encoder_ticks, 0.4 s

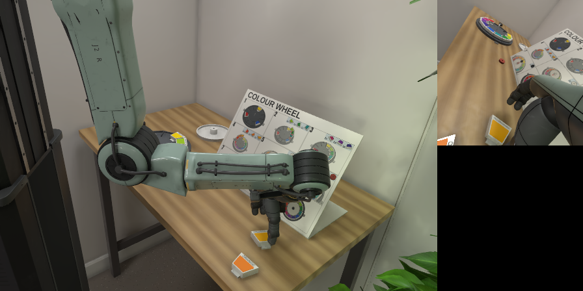R joints 9 0 97 37 -104 -99, 419 63 61, 0 1 -100, -12 99 1, 86, tips 19 4 149, 31 108 150, 8 108 150, -14 48 80. Torso joints 843. Base. Camera 239 -565 615, 7 88 -47, 100 -5 5
2149,2043,3146,2470,861,920,86,19,4,149,31,108,150,8,108,150,-14,48,80,843,0,0,2048

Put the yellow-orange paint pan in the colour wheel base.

2150,2047,3085,2462,907,884,63,19,17,149,31,97,150,8,96,150,-14,48,79,843,0,0,2048
